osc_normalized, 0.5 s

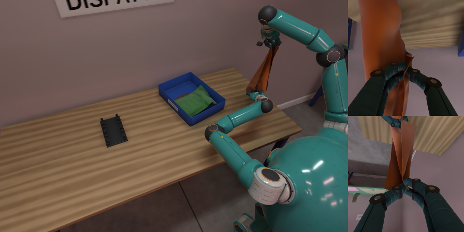R 534 -266 452, 8 -63 -77, 99 12 0, 0, tips 0 -5 145, 12 3 147, -12 2 147. L 529 -233 165, 73 -57 -37, 61 79 0, 0, tips 0 6 147, 12 -7 147, -12 -6 148. Base. Camera -27 711 977, 57 -39 -72, -55 -83 1

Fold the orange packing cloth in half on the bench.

[0.000, 0.000, 0.000, 0.000, 0.000, 0.000, 1.00, 0.000, 0.000, 0.000, 0.000, 0.000, 0.000, 0.000, 0.000, 0.000, 0.000, 0.000, 0.000, 0.000, 0.000, 0.000, 1.00, 0.000, -0.030, -0.021, 0.000, 0.016, -0.011, 0.000, 0.023, -0.014, 0.000, 0.000, 0.000]
